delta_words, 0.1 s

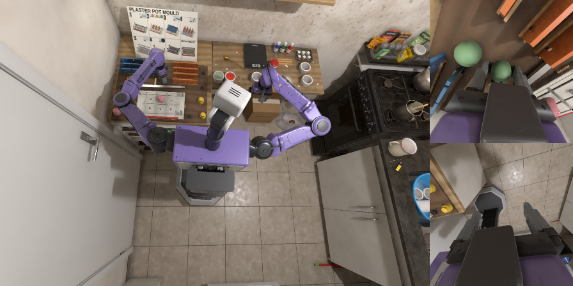R 330 964 548, 0 100 0, 100 0 -5, 94. L -242 1168 779, 0 100 1, 49 1 -87, 56. Base. Camera 1193, 9 96 27, 100 -10 0

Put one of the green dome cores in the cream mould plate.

R right 0 L right 0 close 40 B500500500
